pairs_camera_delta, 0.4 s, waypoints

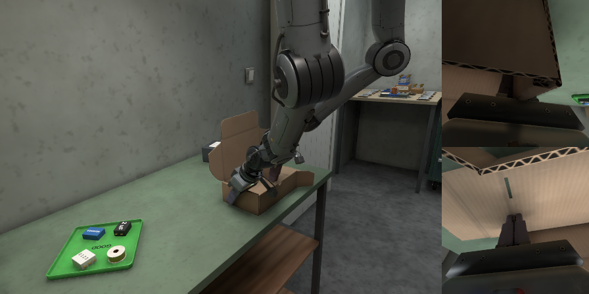R 203 119 1053, -13 87 48, -69 27 -67, 6. L 40 172 908, -36 69 63, -69 27 -68, 14. Base. Camera 483, -6 -94 -32

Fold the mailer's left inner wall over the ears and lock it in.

R: position x=-2 y=-28 z=-10 rotation rx=+0.2 ry=-0.4 rz=-0.1 grip=+20 | L: position x=+1 y=+11 z=-1 rotation rx=+0.0 ry=+0.5 rz=-0.6 grip=-5 | base forward=+0 left=+0 turn_left=+0.0
